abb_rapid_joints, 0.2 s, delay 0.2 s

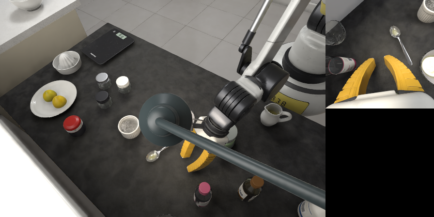R joints 12 34 154 -6 63 -159, 590 -139 29, 43 -18 -88, -50 -86 -7, 28. Torso joints 22. Camera 785 -10 666, -39 -41 -82, -63 77 -9
MoveAbsJ [11.6,33.8,154.4,-5.9,62.7,-159.2], vmax, fine, tool0;
g_MoveTo 28.0;
Set_torso [22.1];

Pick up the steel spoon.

MoveAbsJ [12.9,33.7,153.9,-4.4,62.5,-120.3], vmax, fine, tool0;
g_MoveTo 27.5;
